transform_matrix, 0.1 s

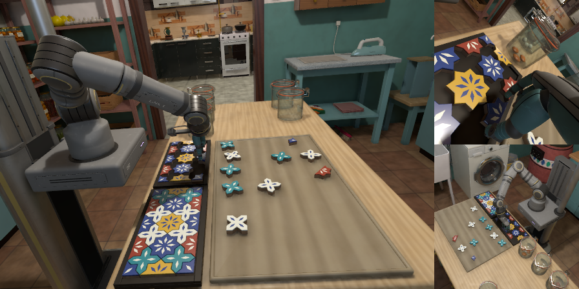R 398 33 821, 0 1 -100, 0 100 1, 35, tips 13 7 105, 13 72 105, 6 36 62. Base. Camera 491 -727 1223, -4 90 -44, 100 1 -8
matrix: -1.000 0.001 0.001 0.398 0.001 1.000 0.012 0.033 -0.001 0.012 -1.000 0.821; gripper: 0.035; thumb: 0.013 0.007 0.105; index: 0.013 0.072 0.105; middle: 0.006 0.036 0.062
base: 0.000 0.000 0.000

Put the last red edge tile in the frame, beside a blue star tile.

matrix: -0.998 0.054 0.043 0.421 0.055 0.998 0.012 0.026 -0.043 0.014 -0.999 0.838; index: 0.013 0.071 0.105; middle: 0.006 0.037 0.062
